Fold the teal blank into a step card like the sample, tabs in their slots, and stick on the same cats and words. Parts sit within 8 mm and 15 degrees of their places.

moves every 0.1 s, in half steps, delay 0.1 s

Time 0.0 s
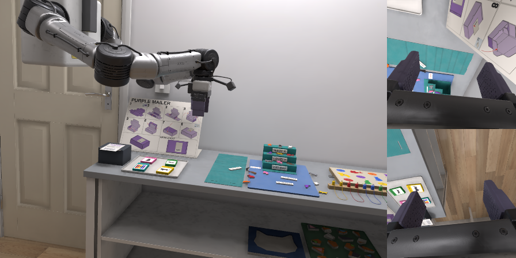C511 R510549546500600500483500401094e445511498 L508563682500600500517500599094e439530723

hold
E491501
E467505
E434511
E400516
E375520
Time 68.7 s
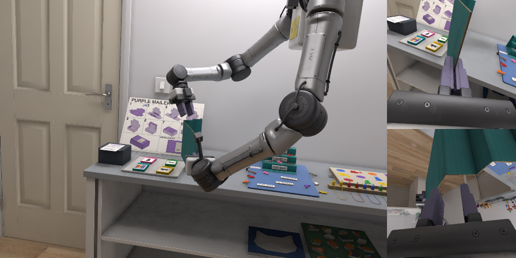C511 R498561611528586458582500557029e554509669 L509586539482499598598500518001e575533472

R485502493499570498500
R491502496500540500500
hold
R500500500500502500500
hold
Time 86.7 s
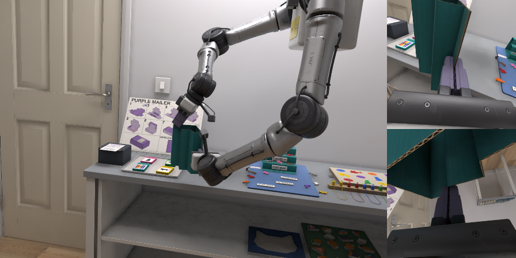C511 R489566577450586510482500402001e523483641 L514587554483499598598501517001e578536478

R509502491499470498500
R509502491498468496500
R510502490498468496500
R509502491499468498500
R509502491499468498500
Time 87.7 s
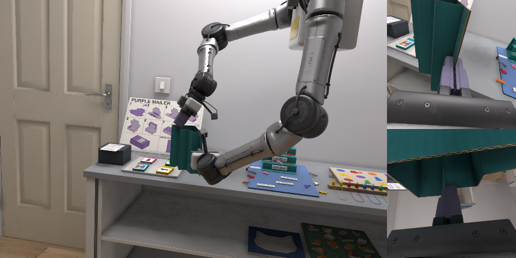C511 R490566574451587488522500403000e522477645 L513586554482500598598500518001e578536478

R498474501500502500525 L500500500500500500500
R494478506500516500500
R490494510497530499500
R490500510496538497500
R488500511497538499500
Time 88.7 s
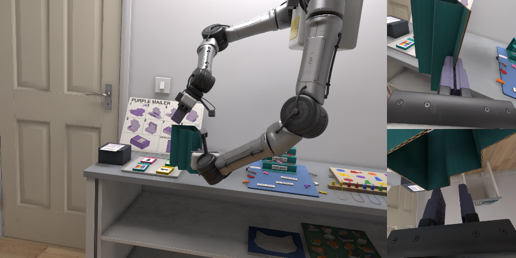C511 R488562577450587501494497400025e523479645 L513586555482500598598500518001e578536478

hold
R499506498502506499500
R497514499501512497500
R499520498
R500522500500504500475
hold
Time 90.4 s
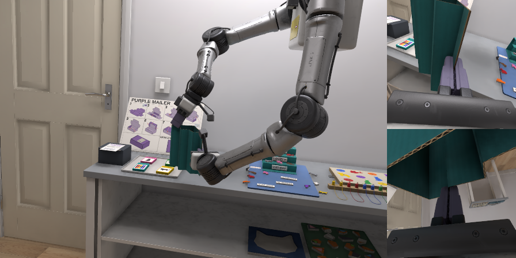C511 R487567577451587504488498401001e523482643 L513586554482500598598500518001e578536478

hold
R501500497500488500500
R501500493500478500500
R501500493500474500500
R502500492498474501500
R505500493498472501500
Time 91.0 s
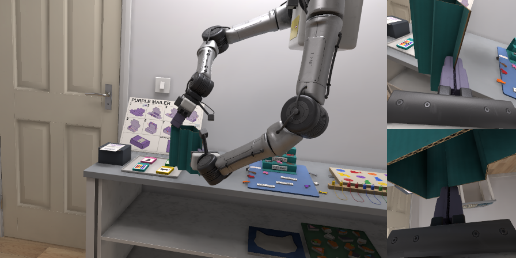C511 R487567576450587496504498400001e523480644 L513587554481500598598500519001e578536478

R505500493500474500500
R503500494499482498500
hold
hold
hold
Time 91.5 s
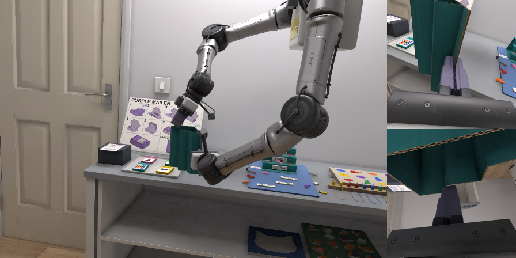C511 R488566575451587489517497401000e523479645 L513587554482501598598499518001e578536478

hold
R500500500500500500500 L500500500500500500500
hold
hold
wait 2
R500486500
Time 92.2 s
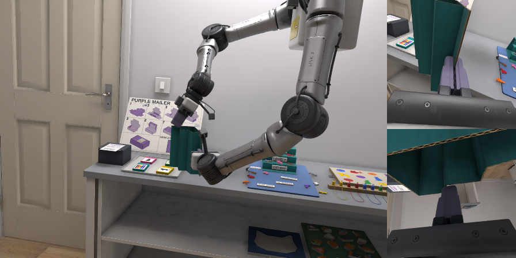C511 R488566575451587489517497401000e523479645 L513587554482501598598499518001e578536478

R498476501501500497540
R497482506501500490540
R495498512504498477540
R493508517505498468540
R493508517506498460540
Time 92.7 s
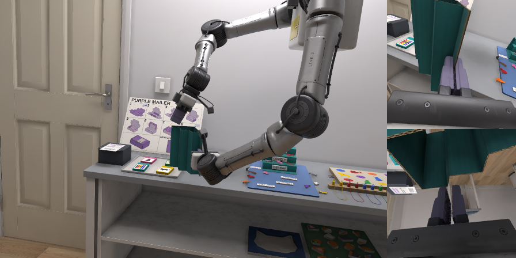C511 R487564577465593491517497402016e521473645 L513587554482501598598499518001e578536478

R493508520507496458540
R493508520506496456540
R496506518505498463535
R498504513504498470500
R499502507502498483500
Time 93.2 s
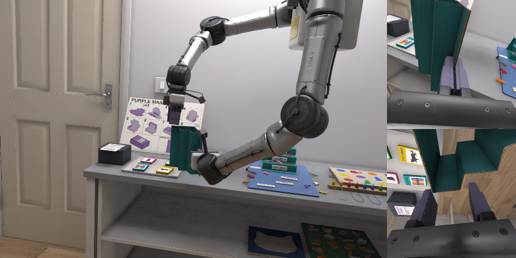C511 R485566582496600495518496402057e520471642 L513587554482501598598499518001e578536478

hold
hold
R501514502502502499500
R501528502
R502540499502500499500
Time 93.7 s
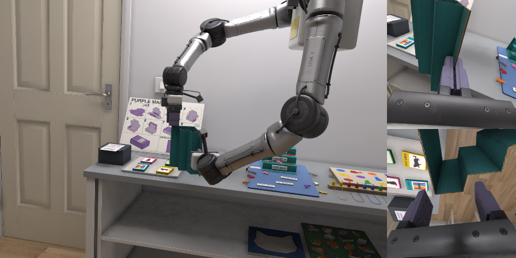C511 R485569582502600496518496402069e520475640 L513587554482501598598499518001e578536478

R501544497
R501542497
R502534499500500500491
R503518501
R504506500500500500466
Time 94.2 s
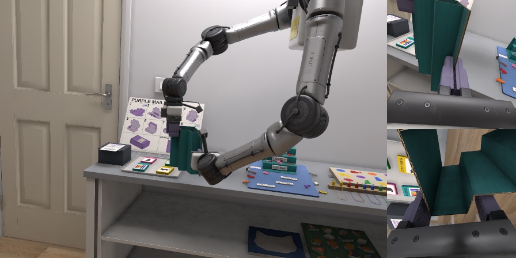C511 R486578582502600497518496402069e522481637 L513587554482501598598499518001e578536478

hold
R502498499
R501498497
R503500496500498500500
R503500494
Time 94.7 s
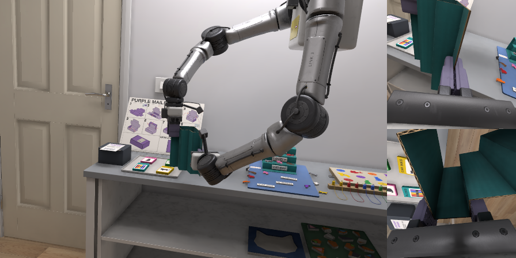C511 R486578582502600497518497402047e522482637 L513587554482500598598500518001e578536478

R504500495500496500500
hold
R503500496
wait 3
R503500494
R504500491
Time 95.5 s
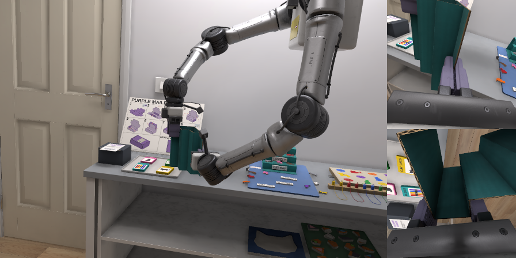C511 R486578582502600497520497402047e522482636 L513587554481500598598500519001e578536478

R507500487e497494490
R507500487
hold
hold
hold
R508500489497498499500
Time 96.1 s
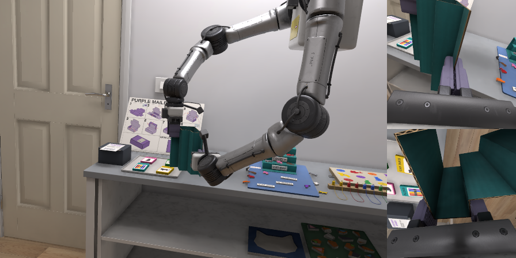C511 R486578580501600498520497402047e522481635 L513587553481500598598500519001e579536478

R509500488497496499500
R510500485
R510502485499496498500
hold
hold
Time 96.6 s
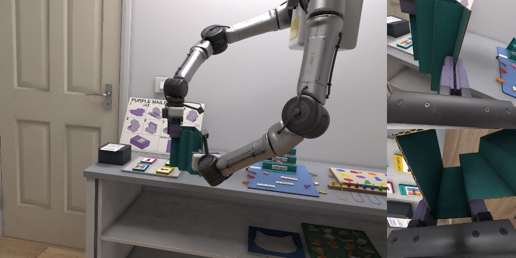C511 R487577579501600498522498402047e522481635 L514587553481500598598500519001e579536478

hold
R504502500497502499500
R498502505497506499517
R497502506499506498500
R496500505499504498500
hold
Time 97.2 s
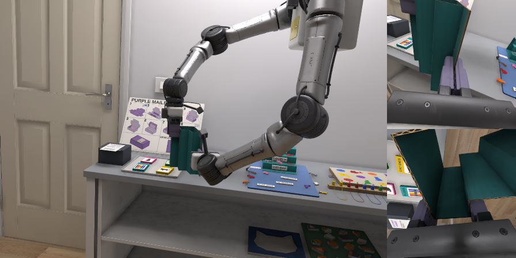C511 R486578581502600497520497402047e522481635 L513587554481500598598500519001e578536478

R498496501
R498476501
R496454502
R495440503
R496442502e489456517
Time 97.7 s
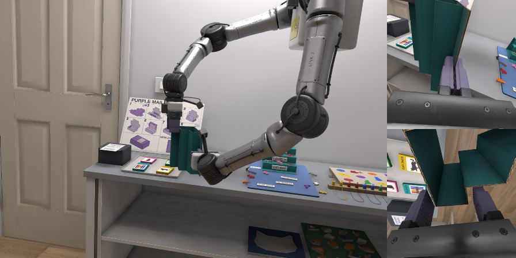C511 R485569581502600497519497402064e520476639 L513587554482501598598499518001e578536478

R499466503
R500488500
hold
hold
R502476495500502500460 L499502489498498517500
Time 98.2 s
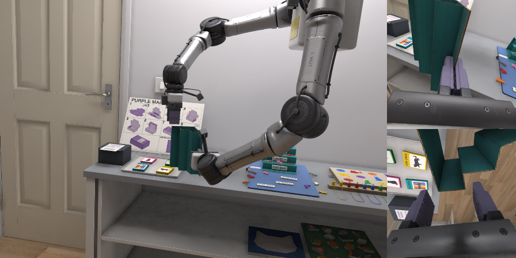C511 R485565581502600497519497402064e520472640 L513587554482501598598499518001e578536478

R508454486500510500460 L498504476494496535500
R515460469502536495460 L500508466490496549500
R525482454501564490500e494494472 L500508462488494557500
R530496443500578488460e496502468 L498508455486494562500
R530498443499580489460e497506470 L497510454485494568500
